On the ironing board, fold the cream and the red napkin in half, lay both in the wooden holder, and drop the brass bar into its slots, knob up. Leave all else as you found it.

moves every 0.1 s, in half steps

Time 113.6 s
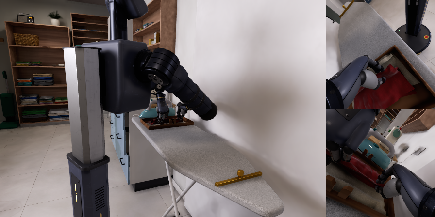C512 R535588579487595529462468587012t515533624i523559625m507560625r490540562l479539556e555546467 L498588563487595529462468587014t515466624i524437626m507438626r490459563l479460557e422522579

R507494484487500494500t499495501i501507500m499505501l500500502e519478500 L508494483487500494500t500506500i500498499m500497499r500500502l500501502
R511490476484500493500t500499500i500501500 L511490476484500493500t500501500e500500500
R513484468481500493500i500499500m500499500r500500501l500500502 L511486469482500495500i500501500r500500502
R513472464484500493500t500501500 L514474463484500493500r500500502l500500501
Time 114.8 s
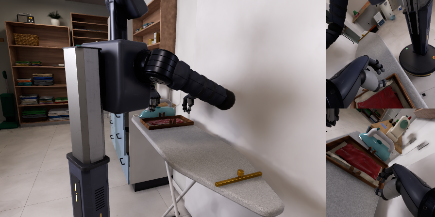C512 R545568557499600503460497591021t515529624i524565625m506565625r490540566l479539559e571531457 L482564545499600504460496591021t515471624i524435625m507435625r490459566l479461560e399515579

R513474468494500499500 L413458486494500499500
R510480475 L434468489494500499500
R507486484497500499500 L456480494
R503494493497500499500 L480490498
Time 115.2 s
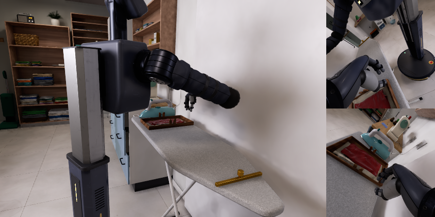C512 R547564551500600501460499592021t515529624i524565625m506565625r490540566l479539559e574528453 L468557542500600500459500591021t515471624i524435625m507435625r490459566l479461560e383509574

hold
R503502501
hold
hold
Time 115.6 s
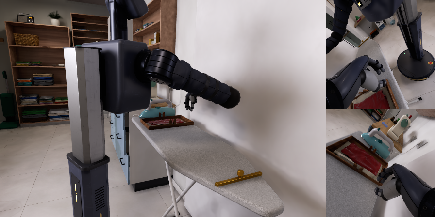C512 R548564551500600500460500592021t515529624i524565625m506565625r490540566l479539559e574528453 L467556542500600500460500591021t515471624i524435625m507435625r490459566l479461560e383509574

hold
R502500485t500491500i500508500m500509500
R506502465500498500500t500486500i500513500m500514500 L500500500
R511504439500496500500
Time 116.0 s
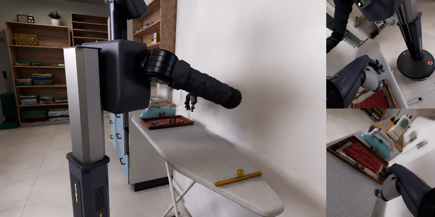C512 R548564548500600500459500591035t515522625i524572625m506572625r490540566l479539559e575528450 L467556542500600500460500591021t515471624i524435625m507435625r490459566l479461560e383509574

R515506415500494500500t500493500
R517508392500492500500e519494396
R520508378500492500500e516486379
R521508371498492501500
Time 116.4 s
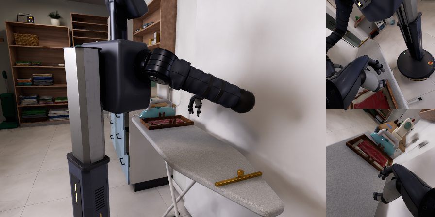C512 R553565525501600500455500589048t515515625i524578625m506579625r490540566l479539559e579527428 L467556542500600500460500591021t515471624i524435625m507435625r490459566l479461560e383509574

R522508370498492501500
R522508370498492501500
R522508373498492501500
R522508373498492501500
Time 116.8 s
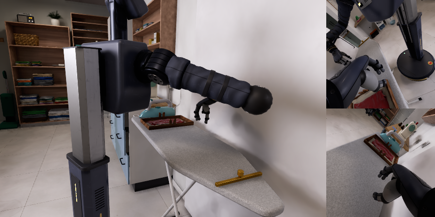C512 R558567497501600500450500586048t515515625i524578625m506579625r490540566l479539559e577520399 L467556542500600500459500591021t515471624i524435625m507435625r490459566l479461560e383509574

R521508371498492501500
R523508372500492500500
R523510372500490500500
R522508373498490501500
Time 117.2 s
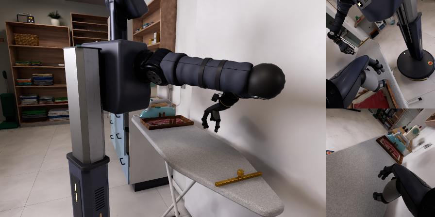C512 R564569469501600500444500583048t515515625i524578625m506579625r490540566l479539559e568502375 L467556542500600500459500591021t515471624i524435625m507435625r490459566l479461560e383509574

R522508373498492501500
R523508372498492501500e441418452
R522510373500492500500e442436461
R520510378500492500500
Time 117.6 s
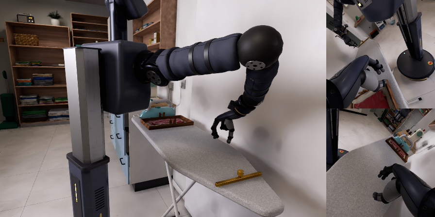C512 R569571441500600500440500580048t515515625i524578625m506579625r490540566l479539559e555484363 L467556542500600500460500591021t515471624i524435625m507435625r490459566l479461560e383510574

R519512384498492501500
R518518397498494501500
R516522409500496500500
R514524428500496500500
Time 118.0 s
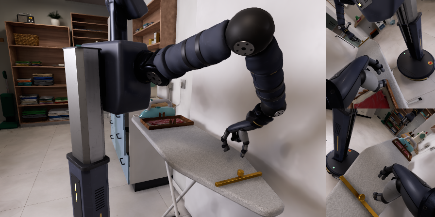C512 R574575418500600501436499577048t515515625i524578625m506579625r490540566l479539559e548478359 L467556542500600500460500591021t515471624i524435625m507435625r490459566l479461560e383509574

R511522446
R505516464
R502510477
R503504489
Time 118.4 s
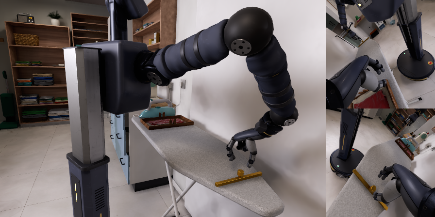C512 R575578409500600501436499577048t515515625i524578625m506579625r490540566l479539559e547478359 L467556542500600500459500591021t515471624i524435625m507435625r490459566l479461560e383509574

hold
hold
hold
R504520500t500506500i500495500m500495500
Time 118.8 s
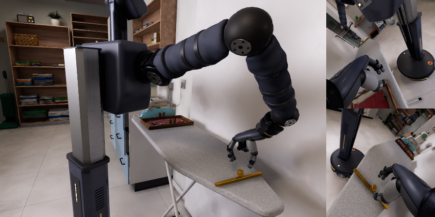C512 R576578409500600500436500577048t515515625i524578625m506579625r490540566l479539559e547478359 L467556542500600500460500591021t515471624i524435625m507435625r490459566l479461560e383509574

R507538500
R506542498t500506500i500495500
R502538499t500505500i500495500m500496500
R500530500t500504500i500495500m500496500
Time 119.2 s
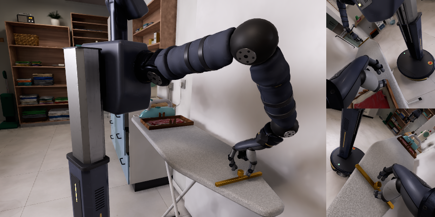C512 R577588409500600500436499576035t515522625i524571625m506572625r490540566l479539559e551483360 L467556542500600500460500591021t515471624i524435625m507435625r490459566l479461560e383509574

R498518501t500504500i500495500m500496500
Rt500505500i500495500m500496500
Rt500505500i500495500m500496500
Rt500505500i500495500m500496500
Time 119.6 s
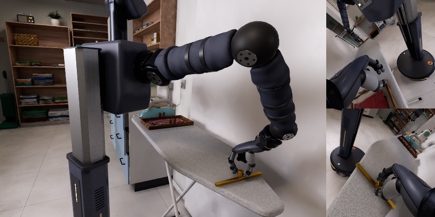C512 R577589409500600500436500577025t515527625i524566625m506568625r490540566l479539559e552484361 L467556542500600500460500591021t515471624i524435625m507435625r490459566l479461560e383509574

Rt500505500i500495500m500496500
Rt500505500i500495500m500496500
R500500500t500505500i500495500m500496500
Rt500500499i500499500m500496501
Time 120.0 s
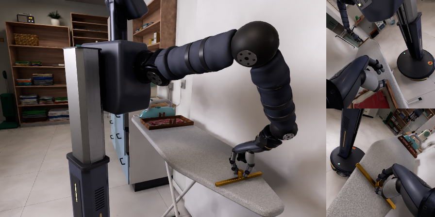C512 R577589409500600500436500577016t515531625i524561626m506563625r490540566l479539559e552484361 L467556542500600500460500591021t515471624i524435625m507435625r490459566l479461560e383509574

Rt500500499m500496500
Rt500507498i499496499m500499499
Rt501516496i499492498m500496497r500500497l500500498
Rt501519495m500496497
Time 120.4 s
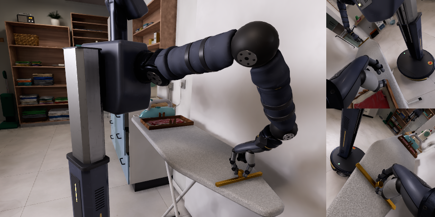C512 R577589409500600500436500577015t515531624i524560626m506562625r490540566l479539559e552484361 L467556542500600500460500591021t515471624i524435625m507435625r490459566l479461560e383509574

R500498500t502519494i498491497m500493497r500500497l501500497
R500496500i498490497m500492497r500500497
R500492500t502518494i498490496r500500497l501501498
R500484500t502520493i498489496m500490496r500500497l500500498
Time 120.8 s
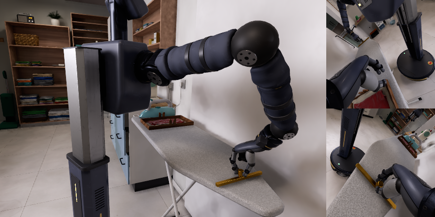C512 R577589409500600500436500577013t515533624i524560626m506563625r490540562l479540556e552484361 L467556542500600500460500591021t515471624i524435625m507435625r490459566l479461560e383509574

R498474501t503522492i498488495m499489495r500500497l500500498
R498470501t503524491i497487495m499488495l500500498
R498478501r500501497l500501498
R500490500l500501498
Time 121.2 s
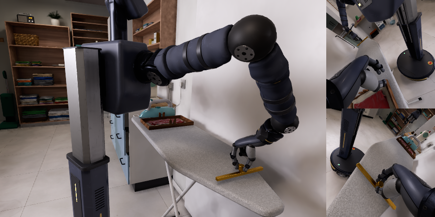C512 R577584409500600500436500577012t515533624i524559625m505562625r490540559l479540553e550481360 L467556542500600500460500591021t515471624i524435625m507435625r490459566l479461560e383509574

Rm500489495l500501498
Rr500501498
hold
R497490502
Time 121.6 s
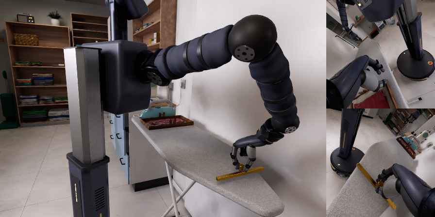C512 R577584409500600500436500577012t515533624i524559625m505562625r490541556l478541551e550481360 L467556542500600500460500591021t515471624i524435625m507435625r490459566l479461560e383509574

R495482508r499502499l500501499
R490474525499502498500
R484468546500504500500
R474466571500508500500
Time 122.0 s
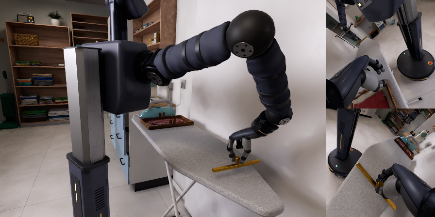C512 R575579414500600500437500577012t515533624i524559625m505562625r490543556l478542551e548479359 L467556542500600500460500591021t515471624i524435625m507435625r490459566l479461560e383509574

R466468592500512500500
R460472610500516500500
R456478622500520500500
R454486626503524501500
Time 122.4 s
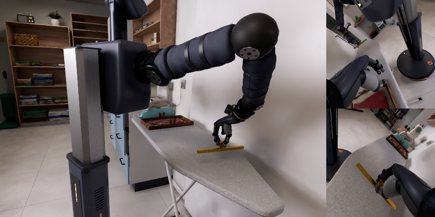C512 R565573440500600499448501585012t515533624i524559625m505562625r490543556l478542550e552480362 L467556542500600500460500591021t515471624i524435625m507435625r490459566l479461560e383509574

R455488623503528501500
R458490614500528500500e551540536
R460490605500526500500
R461492603503526501500
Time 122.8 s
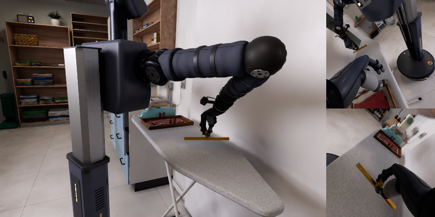C512 R555571464500600499466501594012t515533624i524559625m505562625r490543556l478542550e562490369 L467556542500600500460500591021t515471624i524435625m507435625r490459566l479461560e383509574

R462492604503528501500
R463492606500532500500
R461492614500536500500
R457492624502540499500
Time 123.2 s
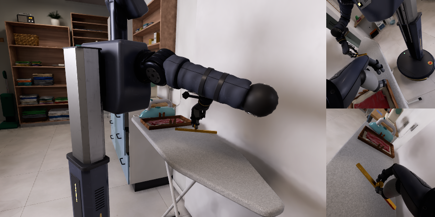C512 R545570488499600500489500599012t515533624i524559625m505562625r490543556l478542550e571518384 L467556542500600500460500591021t515471624i524435625m507435625r490459566l479461560e383509574

R455492628502544499500
R455492628500546500500e500616677
R454494626499546498500e482590686
R454496626499546498500e464568683
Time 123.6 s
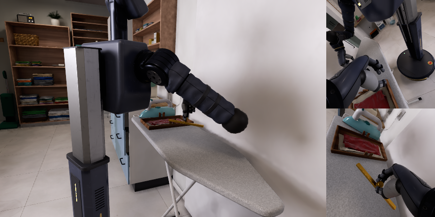C512 R535569516499600500523500597012t515533624i524559625m505562625r490543556l478542550e571545421 L467556542500600500460500591021t515471624i524435625m507435625r490459566l479461560e383509574

R451500625499548498500e448548677
R453502624499548498500e435528666
R453502624501548497500e426512653
R454502621502548499500e420498640
